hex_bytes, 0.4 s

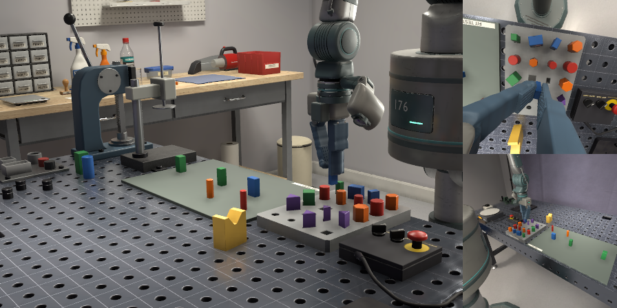R 194 312 1138, 1 100 -2, 49 -2 -87, 8. Base. Camera 425, -1 24 97, 100 4 0

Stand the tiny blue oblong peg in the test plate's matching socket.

7E79459C57F6822669FFF800800800
